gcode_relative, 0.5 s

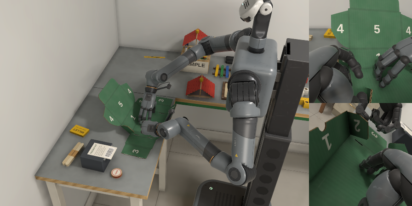R 515 -31 16, 1 3 -100, 2 100 3, 96, tips 17 -11 121, 29 106 123, 6 108 124, -18 107 121. L 466 97 65, 10 -67 -74, -99 -11 -3, 13, tips 17 -26 108, 26 -67 109, 6 -44 75, -13 -40 67. Base. Camera 83 1265 1152, 24 -76 -61, -96 -30 -1

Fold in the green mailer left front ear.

T1 G91 G1 X0.2 Y0.1 Z26.5
T1 M100 (middle) 0.0 -1.2 0.4
T2 G91 G1 X0.0 Y-0.2 Z26.7 A0.0 B0.0 C0.0 S14.4
T2 M100 (thumb) 0.0 1.2 0.3
